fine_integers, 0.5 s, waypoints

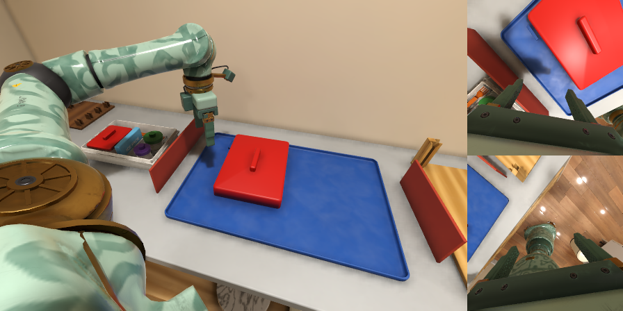R 383 -152 293, 0 0 -100, 0 -100 0, 110. L 395 508 121, 0 -2 -100, -25 -97 2, 85. Base. Head 52 40. Camera 144 67 461, 48 60 -64, 78 -62 0
38263,-15151,29310,31409,3,-11,11000,39475,50764,12118,31002,-4011,41,8532,0,0,0,8995,7003

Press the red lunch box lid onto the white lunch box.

38278,-15153,29291,31416,3,-14,11000,44986,45327,11996,29771,-9602,141,9832,22,-2,-3,8988,7003
